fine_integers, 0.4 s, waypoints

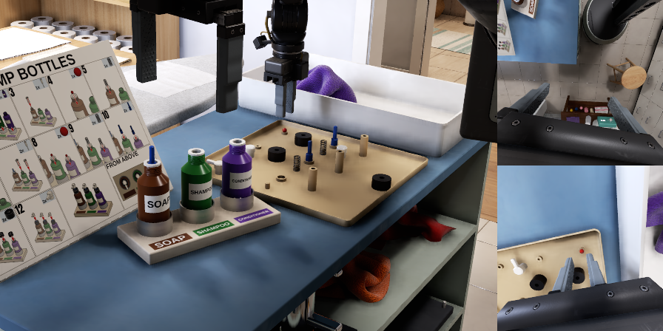R 548 -527 63, 0 0 -100, -24 -97 0, 25. L 389 358 405, 0 0 -100, -91 42 0, 110. Base. Camera 80 1046 650, 30 -86 -40, -94 -34 3
54813,-52711,6346,-31161,3831,13,2463,38894,35823,40490,-16864,26456,-21,11000,0,0,0

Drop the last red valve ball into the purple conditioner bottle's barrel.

54695,-53113,2352,-31183,3801,-15,2463,38892,35888,40462,-16866,26460,-18,11000,-1,0,4
